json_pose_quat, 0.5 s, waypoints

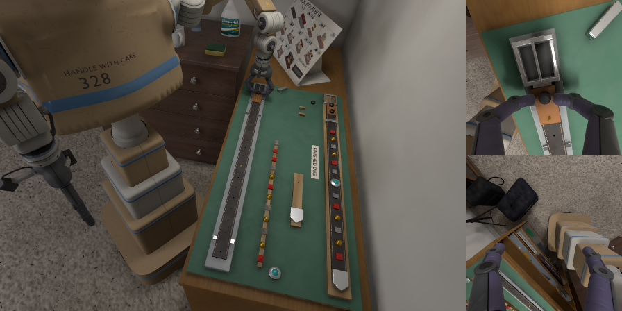R 308 -236 214, 0 1 -100, -100 1 0, 126, tips 0 -74 146, 0 74 147. L 120 553 37, 0 0 -100, 88 48 0, 25, tips 0 21 130, 0 -21 131. Base. Camera 772 -194 757, -47 45 -76, 65 76 4
{"right": {"position": [0.308, -0.236, 0.214], "rotation": [0.003, -0.705, 0.709, 0.001], "gripper": 0.126, "thumb": [0.000, -0.074, 0.146], "index": [0.000, 0.074, 0.147]}, "left": {"position": [0.120, 0.553, 0.037], "rotation": [0.001, -0.512, -0.859, -0.001], "gripper": 0.025, "thumb": [0.000, 0.021, 0.130], "index": [0.000, -0.021, 0.131]}, "base": [0.000, 0.000, 0.000]}

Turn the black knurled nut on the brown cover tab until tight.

{"right": {"position": [0.307, -0.236, 0.214]}, "left": {"position": [0.121, 0.553, 0.038], "rotation": [-0.002, 0.003, -1.000, -0.001], "index": [0.000, -0.021, 0.130]}}
